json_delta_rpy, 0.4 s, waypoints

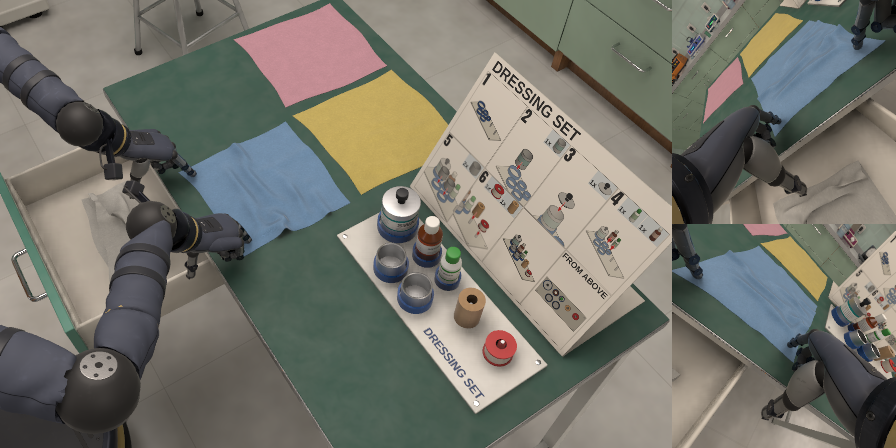R 558 -222 833, -3 0 -100, 100 1 -3, 72, tips 15 -12 123, 15 107 123, 6 44 74, -10 40 66, -21 39 60. L 563 -16 835, -3 1 -100, -98 17 3, 72, tips 15 12 123, 16 -106 124, 6 -43 74, -10 -40 66, -21 -39 59. Base. Camera 303 -891 1895, 35 46 -82, 79 -62 0

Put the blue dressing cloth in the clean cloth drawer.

{"right": {"position": {"x": -12.7, "y": 2.3, "z": -0.4}, "rotation": {"roll": 0.0, "pitch": 0.2, "yaw": 0.0}, "grip": 0.72, "thumb": {"thumb_x": 0.1, "thumb_y": -0.1, "thumb_z": 0.0}, "index": {"index_x": 0.8, "index_y": -5.1, "index_z": 1.9}, "middle": {"middle_x": 0.1, "middle_y": 0.0, "middle_z": -0.2}, "ring": {"ring_x": 0.0, "ring_y": 0.0, "ring_z": 0.1}, "little": {"little_x": -0.2, "little_y": 0.1, "little_z": -0.2}}, "left": {"position": {"x": -8.6, "y": 2.1, "z": -0.9}, "rotation": {"roll": 0.1, "pitch": 0.1, "yaw": 0.0}, "thumb": {"thumb_x": 0.1, "thumb_y": -0.1, "thumb_z": 0.0}, "index": {"index_x": -0.9, "index_y": 2.2, "index_z": 0.1}, "middle": {"middle_x": -0.2, "middle_y": -0.3, "middle_z": 0.8}, "ring": {"ring_x": -0.1, "ring_y": 0.1, "ring_z": -0.2}, "little": {"little_x": -0.1, "little_y": -0.2, "little_z": -0.8}}, "base": {"forward": -0.2, "left": 0.0, "turn_left": 0.0}}
